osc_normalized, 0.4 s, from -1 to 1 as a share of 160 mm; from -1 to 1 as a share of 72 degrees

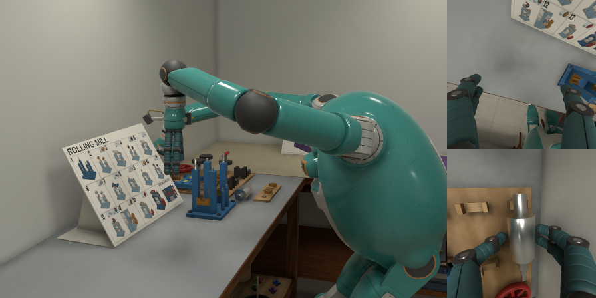R 705 -336 839, 32 -9 -94, 91 -25 34, 49, tips 0 -34 145, 12 32 146, -12 32 147. L 536 230 1029, 0 0 -100, 0 -100 0, 126, tips 0 75 145, 12 -74 147, -12 -74 147. Base. Camera 313 1592 1369, 7 -97 -22, -100 -7 -1

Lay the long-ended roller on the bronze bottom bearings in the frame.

[0.006, -0.001, -0.002, 0.000, 0.000, 0.000, 0.46, 0.000, 0.069, 0.006, 0.000, -0.065, 0.000, 0.000, -0.070, 0.000, 0.000, 0.000, 0.000, 0.000, 0.000, 0.000, -1.00, 0.000, 0.000, 0.000, 0.000, 0.000, 0.000, 0.000, 0.000, 0.000, 0.000, 0.000, 0.000]
